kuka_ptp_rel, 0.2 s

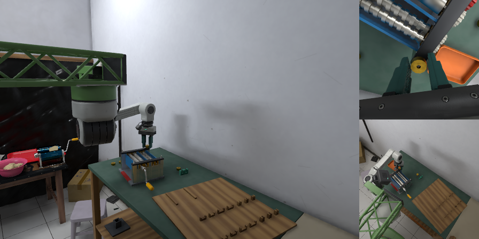R joints -75 78 78 83 -77 -100 -33, 779 287 133, 0 0 -100, -47 88 0, 31. Torso joints 353. Base. Camera -2 -701 569, 72 67 -21, 69 -73 4

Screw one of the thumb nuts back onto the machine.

PTP_REL {A1 0.16, A2 -0.88, A3 -1.24, A4 0.16, A5 1.10, A6 -0.95, A7 -23.08}
